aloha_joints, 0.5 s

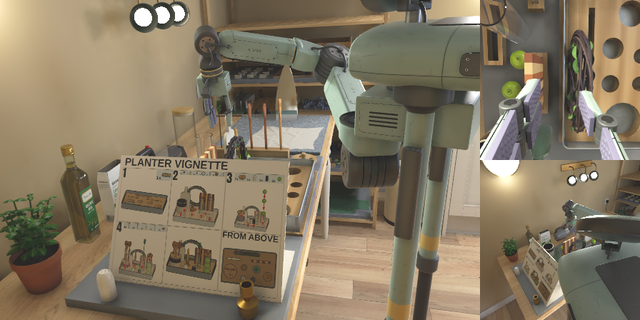R joints 58 117 -73 96 -74 108 -68, 707 -81 292, 8 -22 -97, -94 -34 0, 40. Torso joints 617. Base. Camera -44 840 625, 56 -74 -37, -81 -58 -7
[1.016, 2.041, -1.273, 1.675, -1.283, 1.884, -1.186, 0.34, 0.617, 0.000, 0.000, 0.000]

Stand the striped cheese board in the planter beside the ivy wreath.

[0.910, 1.896, -1.345, 1.517, -1.259, 1.806, -1.233, 0.34, 0.617, 0.000, 0.000, 0.000]
